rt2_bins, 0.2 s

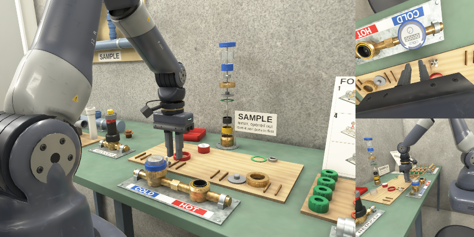R 466 48 74, -1 -1 -100, 1 100 -1, 22. Base. Camera -89 -372 340, 79 57 -23, 58 -81 -4

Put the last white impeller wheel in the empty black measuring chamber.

0 144 155 124 128 128 128 205 128 128 128
